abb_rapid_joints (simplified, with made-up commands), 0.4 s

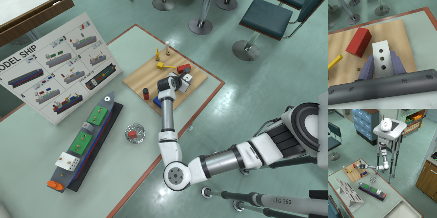R joints -46 69 95 112 74 58 51, 622 -262 885, -23 -73 -65, -95 31 0, 38. Torso joints 672. Base. Camera 556 268 1625, 13 -40 -91, -92 -38 3
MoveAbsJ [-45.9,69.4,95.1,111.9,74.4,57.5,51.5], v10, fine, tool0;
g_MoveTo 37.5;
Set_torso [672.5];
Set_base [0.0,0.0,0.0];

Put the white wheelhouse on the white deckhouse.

MoveAbsJ [-45.5,74.6,88.5,114.6,70.0,60.0,46.2], v200, fine, tool0;
g_MoveTo 26.1;
Set_base [0.1,0.0,0.0];
